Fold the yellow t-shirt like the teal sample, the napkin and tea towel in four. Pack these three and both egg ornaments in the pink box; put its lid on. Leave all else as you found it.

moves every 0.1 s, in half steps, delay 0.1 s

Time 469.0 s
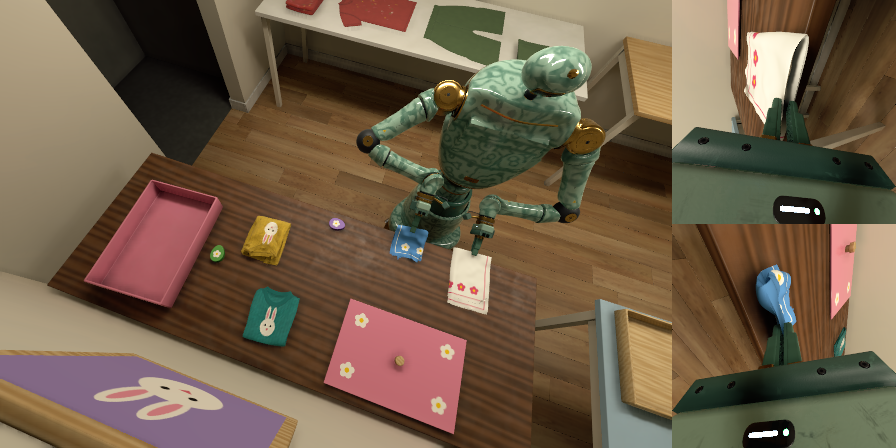C565 R588764367474562426480422441002e540716442 L654778347471546416515589543009e742746384

hold
L500498500500500500491
Le500496494
hold
hold
hold
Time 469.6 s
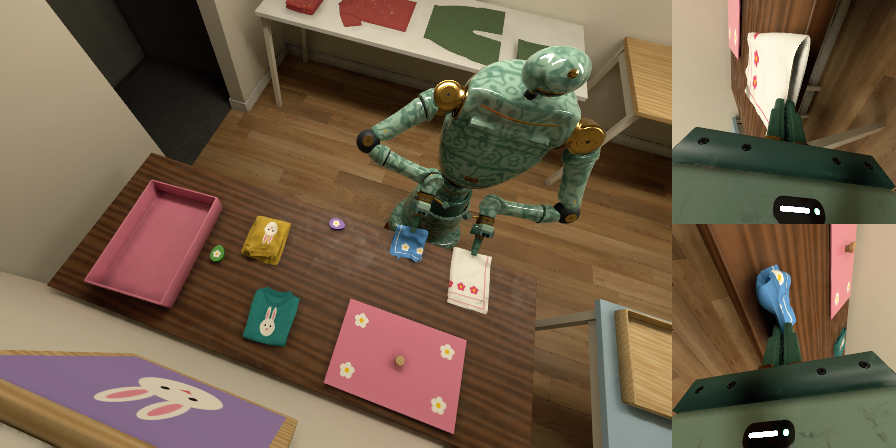C565 R588764367474562426480422441002e540716442 L654778347470546416515589543002e742746383

hold
hold
L501500502500500500500
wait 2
L500500500
L500496500
L500488500
L500480500
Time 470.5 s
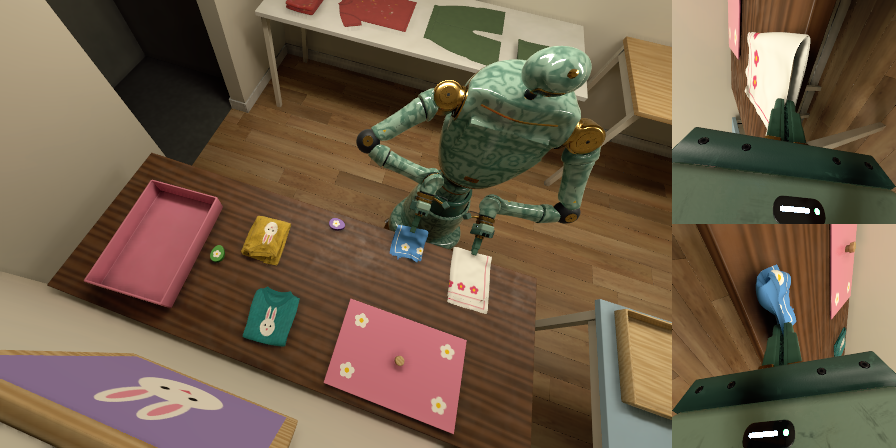C565 R588764367474562426480422441002e540716442 L654778347471545416515589543002e742746383

L501476498
L499474498502500499500
L497472495505500497500
L498470493507500498500
L496468493507500498500
